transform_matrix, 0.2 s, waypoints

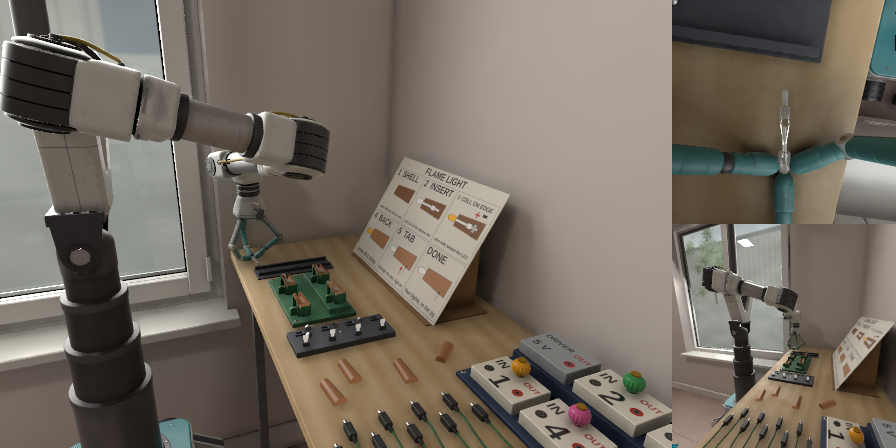R 357 213 -20, 0 0 -100, -93 36 0, 8, tips 0 -11 167, 10 6 168, -7 4 168. Base. Camera 169 -924 492, 34 88 -33, 93 -36 0
matrix: -0.364 -0.932 -0.001 0.357 -0.932 0.364 0.004 0.213 -0.003 0.002 -1.000 -0.020; gripper: 0.008; thumb: 0.000 -0.011 0.167; index: 0.010 0.006 0.168; middle: -0.007 0.004 0.168
base: 0.000 0.000 0.000

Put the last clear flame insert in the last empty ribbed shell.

matrix: -0.369 -0.930 0.000 0.357 -0.930 0.369 -0.002 0.211 0.002 -0.001 -1.000 -0.014; index: 0.009 0.005 0.167; middle: -0.008 0.005 0.167
base: 0.000 0.001 0.000
